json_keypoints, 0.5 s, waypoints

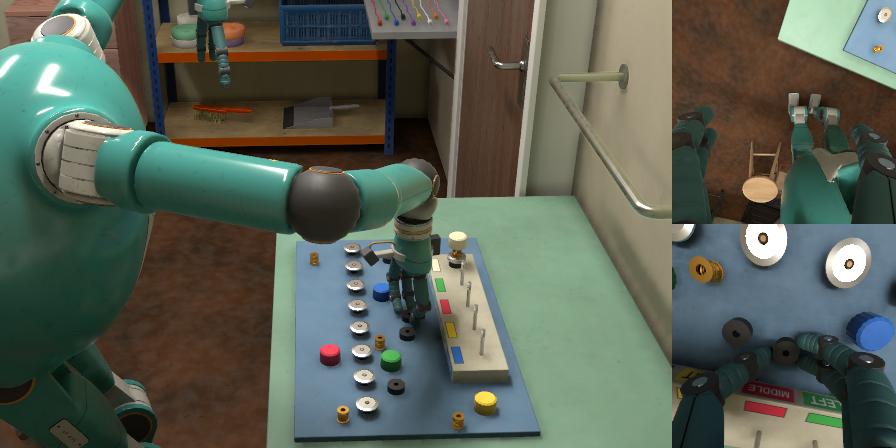R 518 -266 28, 0 -1 -100, 1 100 -1, 24, tips 0 -21 145, 12 20 146, -12 20 146. L 323 207 313, 0 0 -100, 0 -100 0, 126, tips 0 75 145, 12 -74 147, -12 -74 147. Base. Camera -6 -1393 880, 29 82 -49, 94 -33 0
{"right": {"points": [518.1, -265.0, 147.9, 517.9, -288.2, 28.1, 518.3, -244.0, 27.7], "thumb": [0.0, -21.2, 145.0], "index": [11.5, 20.2, 146.4], "middle": [-11.5, 20.2, 146.4]}, "left": {"points": [323.3, 206.9, 432.9, 323.3, 133.8, 312.9, 323.2, 279.9, 312.8], "thumb": [0.0, 75.1, 145.4], "index": [11.5, -74.1, 146.5], "middle": [-11.5, -74.1, 146.5]}, "base": [0.0, 0.0, 0.000]}

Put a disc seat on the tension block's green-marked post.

{"right": {"points": [517.9, -265.1, 146.9, 517.7, -285.7, 27.1, 518.0, -246.6, 26.8], "thumb": [0.0, -21.2, 145.6], "index": [11.5, 14.3, 146.9], "middle": [-11.5, 19.8, 147.0]}}
